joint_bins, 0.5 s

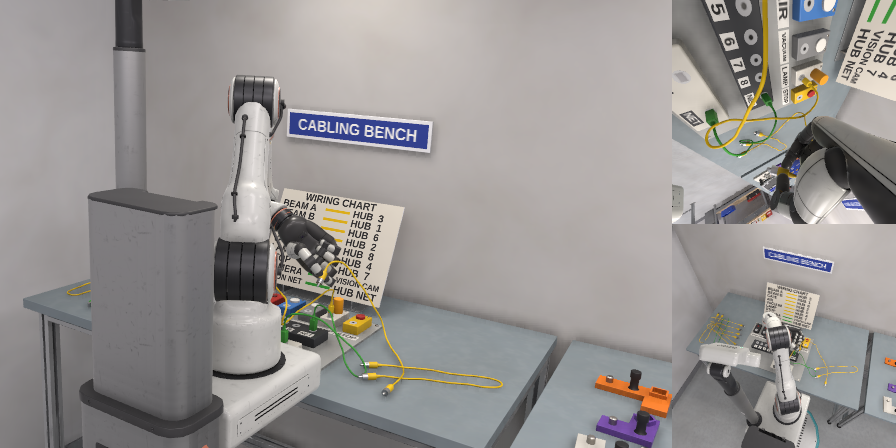R joints -33 27 108 -78 106 -10, 433 42 196, -54 -83 -17, 68 -31 -66, 0, tips 25 51 154, 26 80 156, 9 64 89, -14 61 79, -32 60 72. Torso joints 573. Base. Camera -860 -716 671, 85 48 -22, 51 -86 6

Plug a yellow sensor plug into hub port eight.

95 122 144 106 112 226 0 128 128 128 128 128 128 128 128 128 128 128 128 128 128 128 128 128 128 128
